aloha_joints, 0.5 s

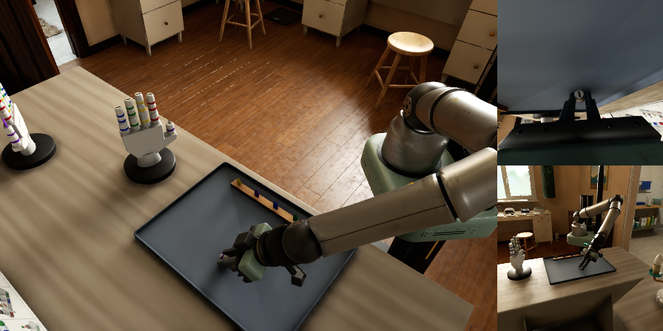R joints -85 61 -58 111 16 15 64, 540 251 20, 63 -32 -71, 45 89 0, 18. Torso joints 527. Base. Camera 531 684 743, -6 -70 -71, -100 8 1
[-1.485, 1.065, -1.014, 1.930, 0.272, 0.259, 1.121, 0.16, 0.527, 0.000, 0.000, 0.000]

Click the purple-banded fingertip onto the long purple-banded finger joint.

[-1.342, 0.935, -1.019, 1.836, 0.300, 0.553, 1.115, 0.00, 0.527, 0.000, 0.000, 0.000]
